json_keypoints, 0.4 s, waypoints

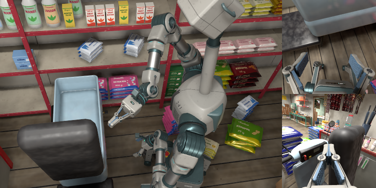R 376 287 1257, 52 85 0, 84 -52 18, 0. L 308 46 610, 63 5 -77, 3 -100 -4, 96. Base. Camera 213 847 2192, 7 -61 -79, -99 -17 5
{"right": {"points": [313.2, 184.7, 1256.9, 367.7, 292.1, 1255.4, 384.5, 281.7, 1259.0]}, "left": {"points": [231.9, 39.5, 703.0, 309.8, -12.1, 608.0, 305.9, 103.7, 612.6]}, "base": [0.0, 0.0, 0.000]}

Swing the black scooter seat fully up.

{"right": {"points": [266.3, 124.6, 1244.0, 297.5, 246.2, 1236.6, 360.9, 207.3, 1249.9]}, "left": {"points": [232.1, 39.5, 702.9, 310.0, -12.1, 607.9, 306.0, 103.8, 612.6]}, "base": [-0.1, 0.0, 0.000]}
